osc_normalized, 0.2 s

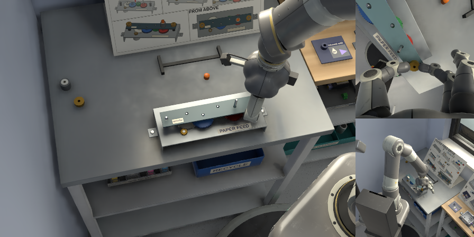R 392 -117 62, 2 -3 -100, 42 -91 4, 17, tips 0 -22 157, 30 95 176, 0 18 159, -30 95 176. Base. Camera 145 446 1004, 32 -37 -87, -71 -70 4

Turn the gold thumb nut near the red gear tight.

[-0.004, 0.000, 0.000, 0.000, 0.011, -0.209, 0.97, 0.000, 0.000, 0.000, 0.000, 0.000, 0.000, 0.000, 0.000, 0.000, 0.000, 0.000, 0.000, 0.000, 0.000, 0.000]
